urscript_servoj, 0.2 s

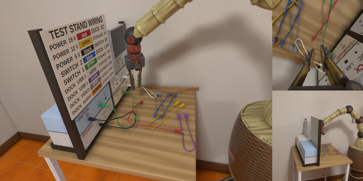R joints 19 19 22 83 -14 48 62, 644 -257 126, 8 -22 -97, 95 31 1, 19. Torso joints 115. Base. Camera 515 573 549, 14 -87 -48, -99 -10 -10
servoj([0.3235, 0.3362, 0.3902, 1.4412, -0.2441, 0.8353, 1.0864])
rq_move(218)
set_torso([0.115])
set_base([0.000, 0.000, 0.0000])

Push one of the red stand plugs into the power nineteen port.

servoj([0.3013, 0.3733, 0.4083, 1.4168, -0.2814, 0.8927, 1.4712])
set_base([0.000, 0.000, 0.0002])
